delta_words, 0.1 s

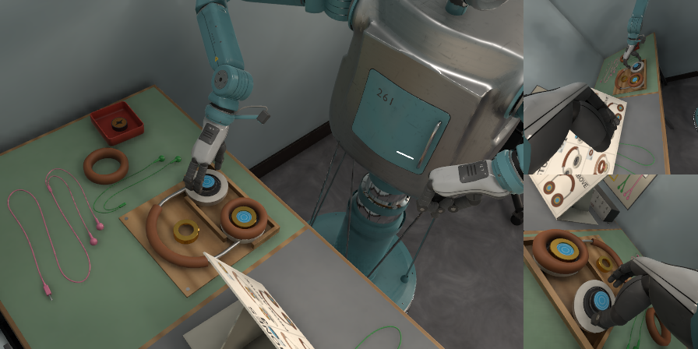R -28 908 769, 0 100 0, -52 0 -85, 67, tips 15 6 125, 21 88 126, 4 88 126. L 357 661 512, 0 100 0, 99 0 -14, 0, tips 21 -44 80, 18 -45 123, 6 -44 75. Base. Camera 969, 8 75 65, 99 -10 0

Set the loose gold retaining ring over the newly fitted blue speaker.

R left 5 up 18 near 14 ccw 10 close 1t500501500i500499500m500499500 L right 0t500499501i499498500m500500500 B500500500
